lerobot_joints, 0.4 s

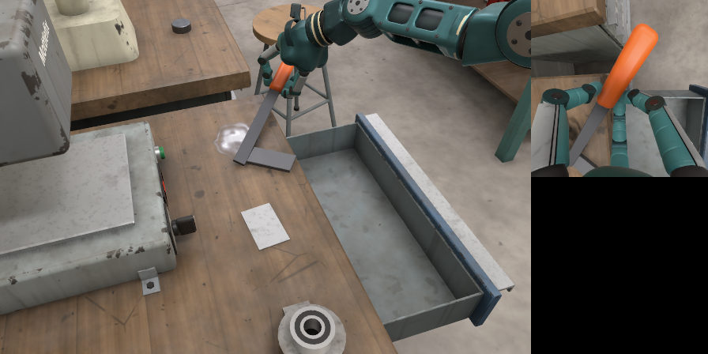R joints -26 46 37 42 -30 122, 661 333 28, 32 21 -92, -52 -77 -36, 15, tips 0 -35 152, 5 3 151, -5 3 151. Torso joints 744. Camera -62 574 530, 69 -18 -71, -29 -96 -3
{"j1.pos": -26.0, "j2.pos": 45.5, "j3.pos": 37.2, "j4.pos": 42.4, "j5.pos": -30.3, "j6.pos": 121.7, "grip.pos": 10, "thumb_x.pos": 0.0, "thumb_y.pos": -35.2, "thumb_z.pos": 152.1, "index_x.pos": 5.1, "index_y.pos": 3.0, "index_z.pos": 150.9, "middle_x.pos": -5.4, "middle_y.pos": 3.1, "middle_z.pos": 151.1, "t1.pos": 743.6}

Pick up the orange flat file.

{"j1.pos": -24.1, "j2.pos": 44.7, "j3.pos": 39.0, "j4.pos": 49.3, "j5.pos": -36.7, "j6.pos": 112.4, "grip.pos": 18, "thumb_x.pos": 0.0, "thumb_y.pos": -4.4, "thumb_z.pos": 138.8, "index_x.pos": -26.8, "index_y.pos": -15.0, "index_z.pos": 121.0, "middle_x.pos": 25.7, "middle_y.pos": -15.3, "middle_z.pos": 121.1, "t1.pos": 743.7}
